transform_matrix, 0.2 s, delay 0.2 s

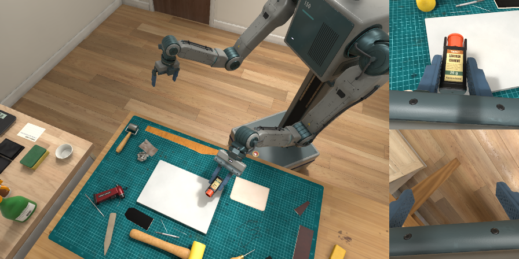R 709 -261 60, 26 -2 -97, -95 -20 -25, 110. L 690 332 80, 73 43 -53, 50 -87 0, 32. Camera 871 569 923, -20 -49 -85, -93 37 0
right matrix: 0.189 -0.948 0.255 0.709 -0.979 -0.201 -0.023 -0.261 0.073 -0.246 -0.967 0.060; gripper: 0.110
left matrix: 0.464 0.501 0.731 0.690 0.265 -0.865 0.425 0.332 0.846 -0.004 -0.534 0.080; gripper: 0.032

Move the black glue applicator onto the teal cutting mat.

right matrix: 0.188 -0.948 0.256 0.710 -0.979 -0.201 -0.024 -0.262 0.074 -0.246 -0.966 0.060
left matrix: 0.447 0.551 0.705 0.577 0.294 -0.835 0.466 0.371 0.845 -0.001 -0.535 0.079; gripper: 0.000
